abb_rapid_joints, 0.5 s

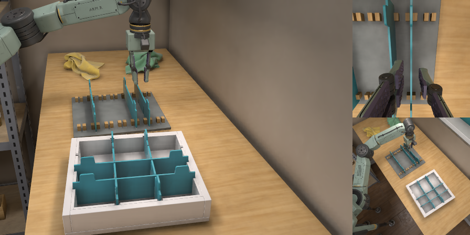R joints -38 110 84 67 -106 -103 -107, 824 25 970, 0 0 -100, 96 -26 0, 24. Torso joints 578. Camera 348 -967 1379, 47 76 -45, 86 -51 4
MoveAbsJ [-38.3,110.1,83.5,67.4,-106.4,-103.4,-106.9], vmax, fine, tool0;
g_MoveTo 24.0;
Set_torso [577.7];

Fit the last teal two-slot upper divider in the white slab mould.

MoveAbsJ [-40.3,106.1,86.2,73.1,-104.4,-98.3,-109.1], vmax, fine, tool0;
